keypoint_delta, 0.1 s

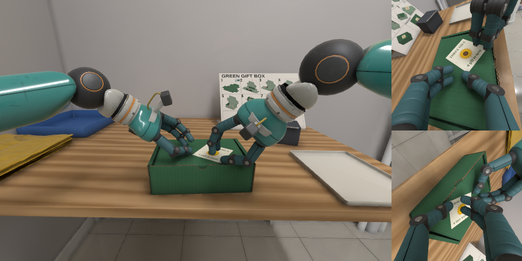R 57 165 347, -55 74 40, -63 -68 38, 13, tips 0 -15 146, 12 15 147, -12 15 147. L -24 166 399, 71 60 35, 12 39 -91, 14, tips 0 17 146, 12 -14 146, -12 -14 146. Base. Head 0 18. Camera 261, 0 31 95, 100 0 0

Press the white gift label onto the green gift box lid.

R498504501502502499497496502t500498501i500500500 L499490499499510472501507492t500509503i500500500m500499501 B500500500
